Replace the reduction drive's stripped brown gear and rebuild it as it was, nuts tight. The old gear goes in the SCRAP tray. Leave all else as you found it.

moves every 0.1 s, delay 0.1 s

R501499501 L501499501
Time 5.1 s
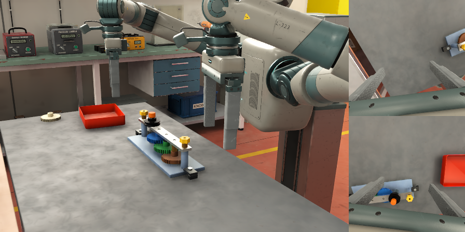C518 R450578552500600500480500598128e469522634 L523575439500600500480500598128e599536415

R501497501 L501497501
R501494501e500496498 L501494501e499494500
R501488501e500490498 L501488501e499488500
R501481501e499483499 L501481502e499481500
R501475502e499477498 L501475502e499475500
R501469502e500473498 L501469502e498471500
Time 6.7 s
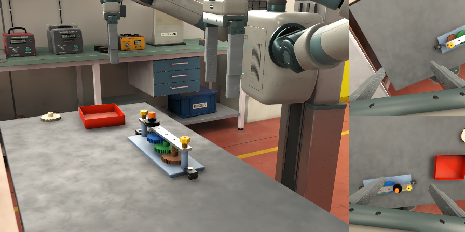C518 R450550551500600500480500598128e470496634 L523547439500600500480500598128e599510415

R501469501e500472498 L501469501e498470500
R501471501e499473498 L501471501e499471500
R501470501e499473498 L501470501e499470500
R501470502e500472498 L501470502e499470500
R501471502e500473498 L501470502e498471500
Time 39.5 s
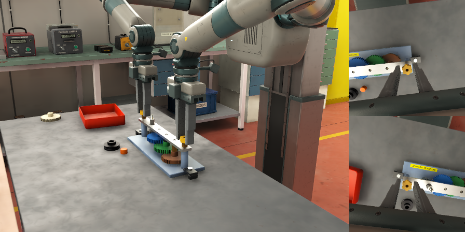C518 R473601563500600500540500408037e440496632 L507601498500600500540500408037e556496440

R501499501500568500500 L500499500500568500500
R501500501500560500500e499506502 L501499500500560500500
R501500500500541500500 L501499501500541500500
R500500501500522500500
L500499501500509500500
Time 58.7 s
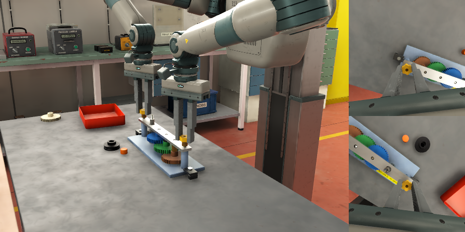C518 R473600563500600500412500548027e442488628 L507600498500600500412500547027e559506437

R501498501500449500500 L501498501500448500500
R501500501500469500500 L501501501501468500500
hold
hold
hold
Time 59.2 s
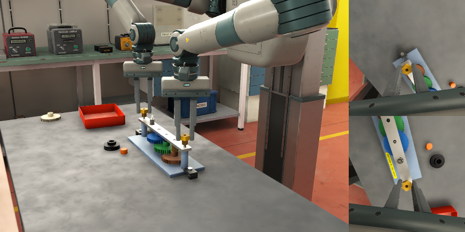C518 R473600563500600500400500494027e442486627 L507599498500600500400500493027e560507437

hold
R501493502500506500500 L502492501500507500500
R501487503500513500500 L503486500500513500500
R502484506500519500500 L506483499500519500500
R502487509500522500500 L509486497499522500500
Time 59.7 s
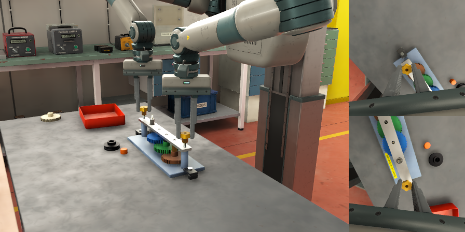C518 R473597563500600500400500502027e442485628 L507597498500600500400500501027e561506437

R503494513500524500500 L513493495499523500500
R503501515500524500500e498500512 L516500493499524499500
R503508519500524500500e497504513 L519506491500524499500
R504512521500524500500e497508512 L522511490500524499500
R504515523500524500500 L524513490500524500500
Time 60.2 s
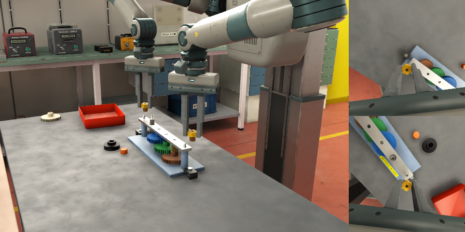C518 R474597569500600500406500535027e442484632 L513596495500600500406500534027e566505435

R505517524500524500500e494523520 L525515490500524500500
R505518524500524499500e493532526 L524515489500524500500e522505493
R505518524500524499500e493532528 L524515490500524500500
R504518525500524500500 L524515489499524500500
R504518524500524500500 L523515490499524500500
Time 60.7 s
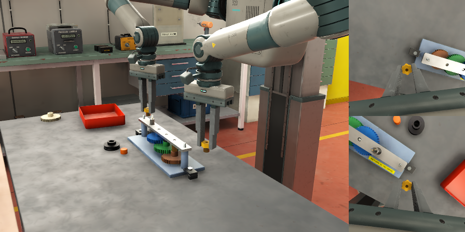C518 R475604578500600500423500564027e439493641 L523603491500600500423500564027e576507432

R504517523500524501500 L522517491500524499500
R504517522500524500500 L519519492500524499500
R504518520500524500500 L515521493500525500500
R503519518500524500500 L511523495500524500500
R503522515500524500500e500523512 L507525498500524500500
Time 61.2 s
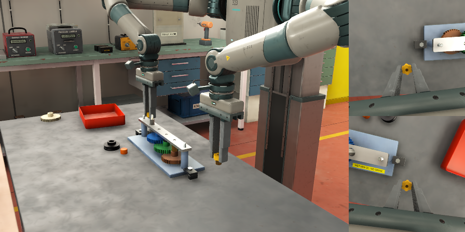C518 R477612587500600500450500586027e439502650 L530610487500600500449500586027e584510430

R502523511500522500500e500522507 L504526499499522500500
R501522507500516500500 L502523500499517500500e490509502
R501517503500509500500 L501518500e492506501
R501510502 L500510500500504500500
L501504501
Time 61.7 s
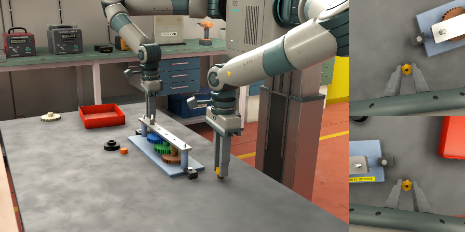C518 R477620590500600500472500596027e439511653 L532620486500600499472501596027e583515431

R501501501
hold
hold
hold
L500500501500500500516
hold
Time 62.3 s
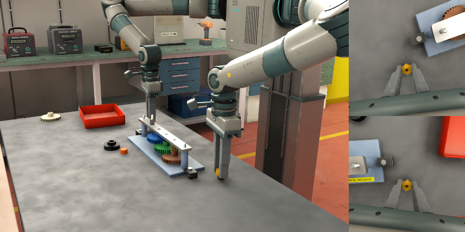C518 R477621590500600500473500596027e439512653 L532621486500600500473500596027e583515431

hold
hold
L501494501500502500500
L501485501500507500500
L500475502500512500500
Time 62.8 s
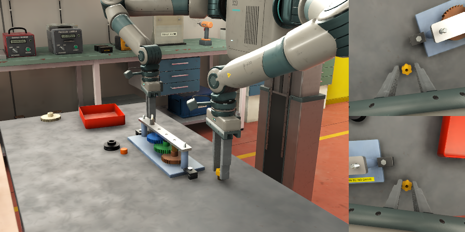C518 R477621590500600500473500596027e439512653 L532620486500600500474500596043e583515431

L498467503500517500500
L495464507500521500504
L491464511500523500500
L487468515500524500500e479477505
L483473520500524500500
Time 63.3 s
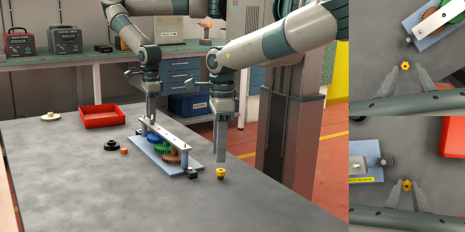C518 R477621590500600500472500596027e439512653 L530607488500600500500500600047e583508431

L479479525500523500500
L475485529499523500500
L472488532499523500500
L470491534500524499500
L469492535500524500500e447492523
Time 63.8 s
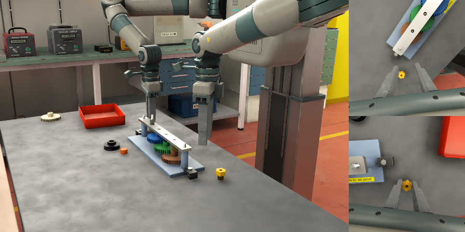C518 R477621590500600500472500596027e439512653 L520600499500600499533501594047e568501435

L468493536500524500500e449491523
L468493536500524500500e451491525
L468493536500523500500e453493527
L468494536500523500500e456494527
L468493536500523500500e457495530
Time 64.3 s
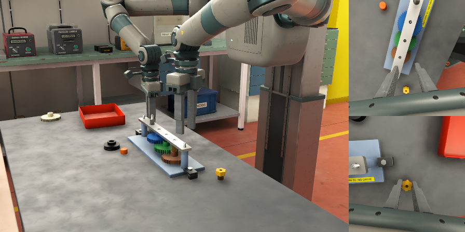C518 R477621590500600500472500596027e439511653 L506597513500600499562500578047e547497444

L470495535500524500500e461497529
L473498532501524500500e466499527
L476502528501522501500
L479508524500518501500
L483515520500513501500
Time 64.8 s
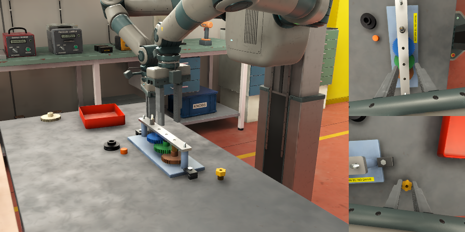C518 R477621590500600500472500596027e439511653 L494597526500600500584500554047e531496456

R501500500500501500500 L488523515
L492525509
L497522504
L499515501
hold
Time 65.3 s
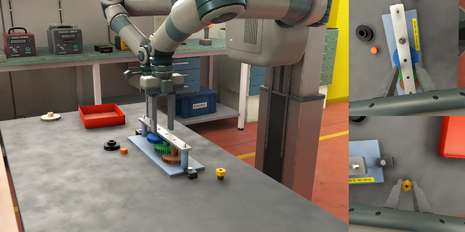C518 R477621590500600500473500596027e439511653 L490605531500600499589500546047e524502462

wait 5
L502500500
hold
hold
L501499499
hold
hold
L501499500
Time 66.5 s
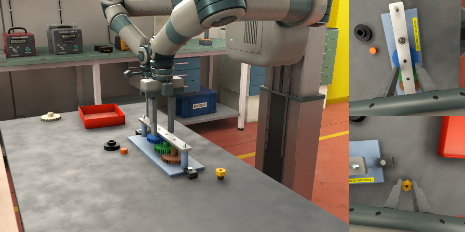C518 R477621590500600500473500596027e439512653 L490607531500600500589500546047e524504462

R501500500500500500516 L501499500500500500460
L501499500500500500460
R501500500 L501499500500500500468
hold
R501494500500502500500 L501494500
R501484500500507500500 L501485500
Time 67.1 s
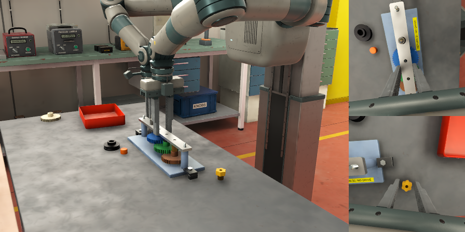C518 R477621590500600500473500596043e439512653 L490607531500600500589500546032e524504462

R501472500500513501500 L501471501
R502462499500519501500 L502458501e506470498
R502458497500522500500 L501449498
R503458493500524500500 L499446492
R503462486500525500493e500478494 L495460479
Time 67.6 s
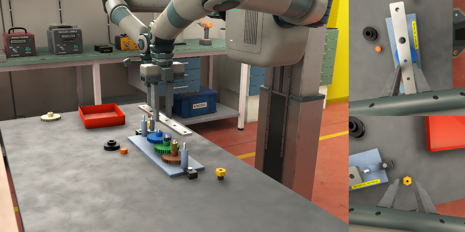C518 R477609590500600500495500600043e439506656 L490593530500600500589501546032e526495461

R505467480500525500500e499480485 L491486463
R506473472500525500500e499485474 L487511448
R508479466500525500500e499489465 L485526441
R509484460500525500500 L484531439
R510488456500524500500 L484532439
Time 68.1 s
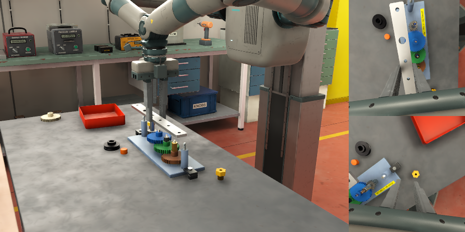C518 R479597580500600500530500595036e439499649 L485592513500600500589500546032e535493453

R510491453500524500500 L484532440
R510493452500525500500 L484532440
R510494451499525500500e505501452 L484532439e512522490
R510493451499525500500e507500453 L484533439e509522493
R510494452499525500500e508500455 L483532440e506522496
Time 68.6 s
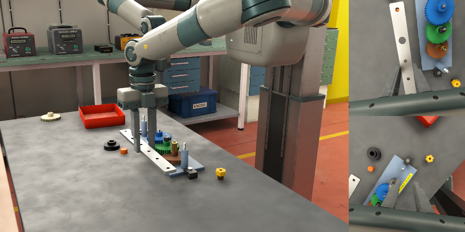C518 R482594560500600500562500579036e440498629 L478606488500600500589499546032e543503446

R509495454499525500500 L484532441
R509500458499524500500 L485530448
R508506463499524500500 L489529458
R507515469499520500500 L492526473
R506525475 L496520486
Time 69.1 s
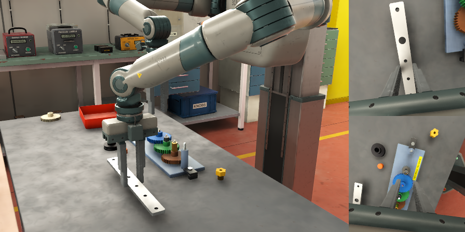C518 R486594542500600500585500553036e443499612 L472619466500600500589500546032e545512445

R504533482 L498513496
R503538490 L500506500
R501534496e503523491
R501527499
R501517501500500500500
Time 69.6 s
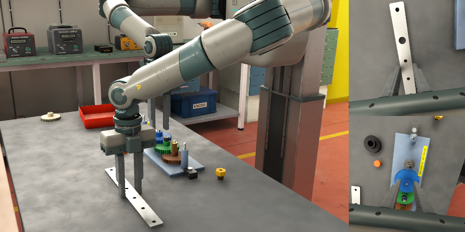C518 R487607536500600500589500546036e446509603 L471624464500600500589500546032e544516445

hold
R500503501
hold
hold
hold
hold
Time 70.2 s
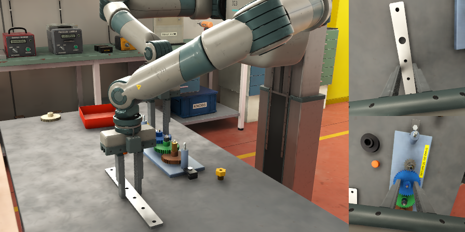C518 R487611535500600500589500546036e446511602 L471624464500600500589500546032e544516445

hold
L500498502
L500498503
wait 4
R501499502500500500464 L500498501500500500515
hold
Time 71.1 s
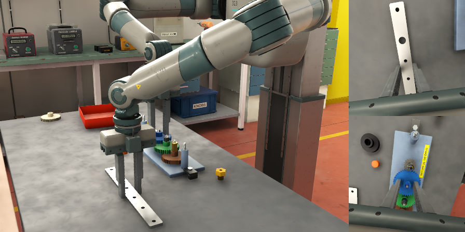C518 R487611535500600500589500546036e446511602 L471624464500600500589500546032e544516445

hold
hold
R500494501
R500485501
R501471501 L501494502
R501458501 L502486503e497491501
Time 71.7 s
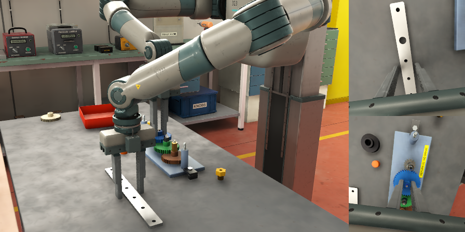C518 R487609535500600500589500546021e446510603 L471624464500600500589500546047e544516445

R501448502 L504475508500500500489
R500442502 L508466517
R494444506 L512463531
R485449513500500500500 L517466544
R471466522 L520472554
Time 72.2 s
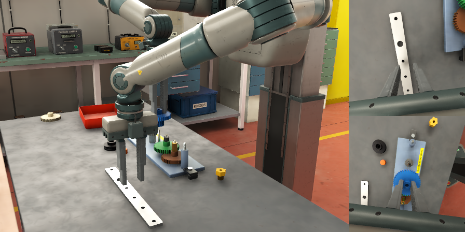C518 R487590536500600500589500546021e445497606 L473615469500600500589500546036e546510444

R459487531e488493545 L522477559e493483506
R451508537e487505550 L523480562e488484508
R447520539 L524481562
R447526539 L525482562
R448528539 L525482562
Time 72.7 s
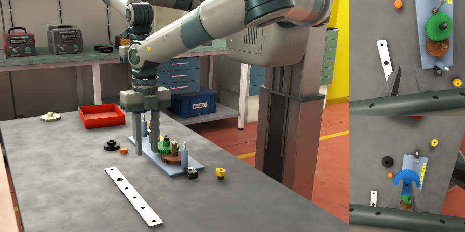C518 R470585547500600500589500546021e441494624 L481605492499600500589501546036e544502446

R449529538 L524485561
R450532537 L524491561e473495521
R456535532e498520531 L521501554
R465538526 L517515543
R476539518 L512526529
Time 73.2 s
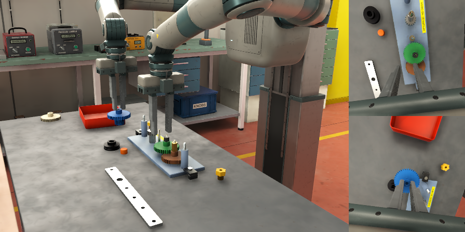C518 R450597562501600500589499546000e438503642 L490601517500600499589501546036e535499453

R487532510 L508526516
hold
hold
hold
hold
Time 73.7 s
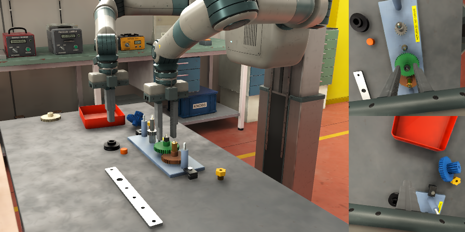C518 R443609566500600500589500546000e438509645 L493609524500600500589500546036e530505456

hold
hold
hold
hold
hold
